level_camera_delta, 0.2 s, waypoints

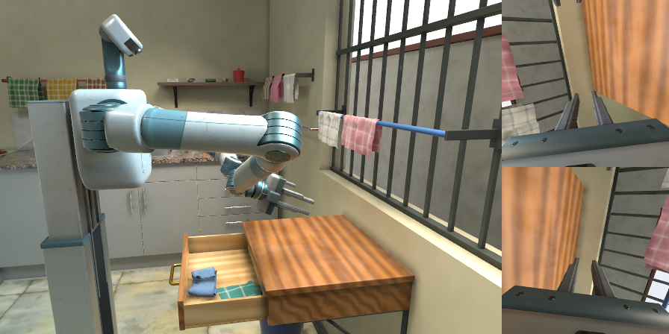R 192 386 1043, 91 38 14, 38 -92 6, 30. L 156 388 1247, 90 40 15, -40 92 -6, 30. Base. Camera 1372, 0 23 97, 100 1 0

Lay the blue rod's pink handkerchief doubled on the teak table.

R534483506504500473500 L534484506504500473500 B500500500
